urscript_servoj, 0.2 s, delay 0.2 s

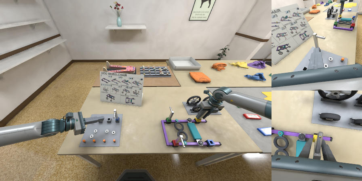R joints 63 73 -81 101 -101 75 29, 515 -512 73, 0 0 -100, 0 -100 0, 36. L joints 62 80 -103 130 -149 4 -153, 465 233 141, 48 -72 -50, -83 -55 0, 0. Torso joints 805. Base. Head 0 43. Camera 137 -1 710, 73 0 -68, 0 -100 0
servoj([1.0996, 1.2701, -1.4159, 1.7578, -1.7669, 1.3027, 0.5034]) # right
rq_move(182) # right
servoj([1.0778, 1.3923, -1.7936, 2.2665, -2.5960, 0.0726, -2.6639]) # left
rq_move(255) # left
set_torso([0.805])
set_base([0.000, 0.000, 0.0000])
set_head([-0.0017, 0.7466])

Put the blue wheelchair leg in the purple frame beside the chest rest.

servoj([1.2444, 1.3166, -1.3608, 1.8376, -1.6784, 1.4857, 0.5173]) # right
servoj([1.0734, 1.3917, -1.7903, 2.2653, -2.5982, 0.0720, -2.6628]) # left
set_base([0.000, 0.000, -0.0001])
